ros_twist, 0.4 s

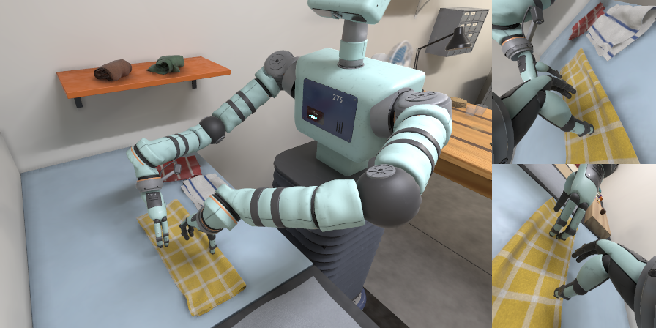R 581 -65 848, -1 0 -100, 27 96 0, 65, tips 12 1 105, 18 79 105, 3 79 105. L 516 23 854, 0 0 -100, -30 95 0, 66, tips 13 0 104, 18 -79 105, 3 -79 105. Base. Camera 731 502 1414, -49 -69 -53, -82 57 3

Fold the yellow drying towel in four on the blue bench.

right_twist: {linear: {x: -0.013, y: 0.084, z: -0.032}, angular: {x: 0.00, y: 0.01, z: 0.62}}
right_gripper: {position: 0.065}
right_thumb: {thumb_x: 0.000, thumb_y: 0.000, thumb_z: 0.000}
right_index: {index_x: 0.000, index_y: 0.000, index_z: 0.000}
right_middle: {middle_x: 0.000, middle_y: 0.000, middle_z: 0.000}
left_twist: {linear: {x: -0.044, y: -0.104, z: -0.039}, angular: {x: 0.00, y: 0.00, z: -0.58}}
left_gripper: {position: 0.066}
left_thumb: {thumb_x: 0.000, thumb_y: 0.000, thumb_z: 0.000}
left_index: {index_x: 0.000, index_y: 0.000, index_z: 0.000}
left_middle: {middle_x: 0.000, middle_y: 0.000, middle_z: 0.000}
cmd_vel: {linear: {x: 0.000, y: 0.000}, angular: {z: 0.000}}
